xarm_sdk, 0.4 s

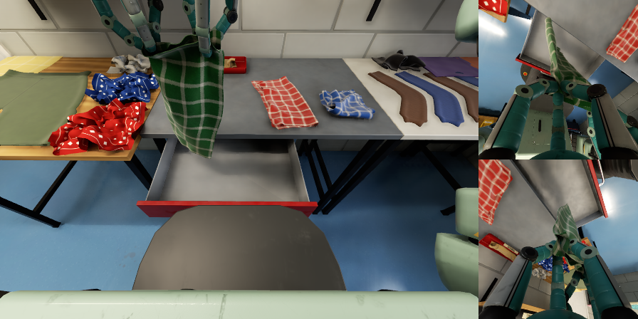R 449 55 1085, 17 14 -98, -44 90 5, 0, tips 0 -5 147, 9 6 149, -6 2 149. L 449 159 1085, -1 -18 -98, 86 -50 8, 3, tips 0 12 144, 7 -3 143, -8 -5 143. Base. Head 0 52. Camera 100 2 1202, 62 0 -79, 0 -100 0
right.set_servo_cartesian([448.6, 55.3, 1085.4, 177.2, 12.4, -154.3])
right.set_gripper_position(0)
right.move_thumb(0.0, -5.4, 147.5)
right.move_index(9.4, 6.4, 149.0)
right.move_middle(-5.8, 1.9, 148.5)
left.set_servo_cartesian([448.9, 159.0, 1084.6, 175.5, 9.0, 59.4])
left.set_gripper_position(20)
left.move_thumb(0.0, 11.8, 144.5)
left.move_index(7.4, -3.2, 142.9)
left.move_middle(-7.9, -4.6, 143.2)
base.move(0.0, 0.0, 0.0)
head.move(0.1, 51.6)

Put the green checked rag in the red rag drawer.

right.set_servo_cartesian([413.8, 59.4, 1075.2, 175.5, 9.3, -154.4])
right.set_gripper_position(285)
right.move_thumb(0.0, 24.9, 125.7)
right.move_index(-30.1, -17.7, 112.3)
right.move_middle(30.8, -17.9, 112.3)
left.set_servo_cartesian([414.2, 163.5, 1074.1, 175.6, 9.1, 59.4])
left.set_gripper_position(124)
left.move_thumb(0.0, -11.2, 129.5)
left.move_index(-19.5, 10.8, 120.9)
left.move_middle(19.1, 11.3, 120.3)
